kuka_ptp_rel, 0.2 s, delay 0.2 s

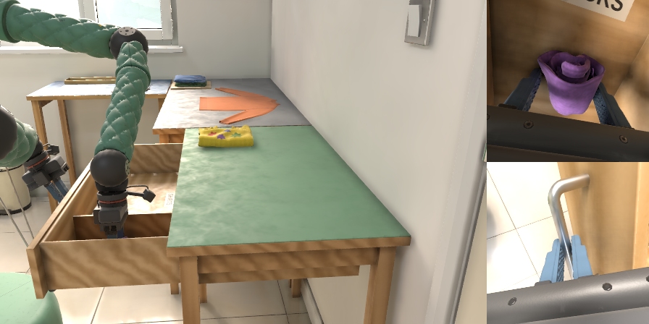R joints 72 42 -124 141 19 -85 24, 424 -127 692, 44 0 -90, 90 2 44, 12. L joints 82 -10 -118 80 85 -53 96, 615 -361 659, 1 -16 -99, 4 -99 16, 69. Torso joints 643. Base. Camera 856 -1258 1220, 7 93 -35, 100 -7 0

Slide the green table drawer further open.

R: GRIP(0.4)
L: PTP_REL {A1 0.22, A2 -0.19, A3 -0.13, A4 -0.02, A5 0.24, A6 -0.85, A7 0.05}
L: GRIP(93.7)
